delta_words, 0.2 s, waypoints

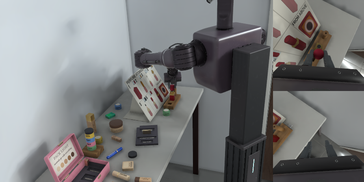R 427 811 1902, -15 89 43, 95 0 32, 41. L 170 831 1842, -1 89 45, 100 0 1, 29. Base. Camera 971, -4 42 91, 100 9 0

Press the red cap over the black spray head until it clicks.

R right 0 L near 1 close 28 B500500500
